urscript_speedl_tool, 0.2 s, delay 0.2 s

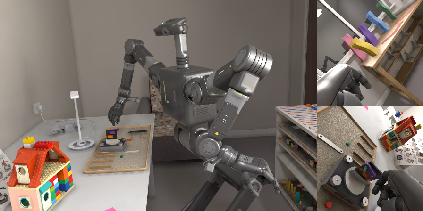R -310 572 1848, -29 96 1, -20 -5 -98, 23, tips 17 21 107, 16 76 108, 6 43 74, -10 40 66, -21 39 60. L 305 526 884, 44 89 -9, -76 42 49, 35, tips 15 -12 124, 15 -81 125, 7 -44 74, -10 -41 66, -22 -39 60. Base. Camera 696, -2 24 97, 100 7 0

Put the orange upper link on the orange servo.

speedl(in_tool([0.052, -0.074, 0.129, 0.13, 0.16, 0.11]), a=5) # right
rq_move(208) # right
set_thumb([0.000, 0.000, 0.000]) # right
set_index([0.002, -0.013, 0.004]) # right
set_middle([0.000, 0.000, 0.000]) # right
set_ring([0.000, 0.000, 0.000]) # right
set_little([0.000, 0.000, 0.000]) # right
speedl(in_tool([-0.002, 0.000, -0.001, 0.00, 0.00, 0.00]), a=5) # left
rq_move(161) # left
set_thumb([0.000, 0.000, 0.000]) # left
set_index([0.000, 0.000, 0.000]) # left
set_middle([0.000, 0.000, 0.000]) # left
set_ring([0.000, 0.000, 0.000]) # left
set_little([0.000, 0.000, 0.000]) # left
set_base([0.000, 0.000, 0.00])
